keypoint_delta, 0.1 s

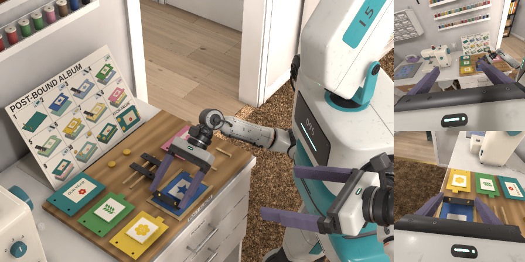R -94 1211 1081, -50 57 -65, -80 0 61, 99. L 162 798 720, -78 37 50, 56 6 83, 128. Base. Camera 1279, -1 66 75, 100 1 0

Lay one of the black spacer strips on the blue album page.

R500514500493500506507500495 L500500500 B500500500
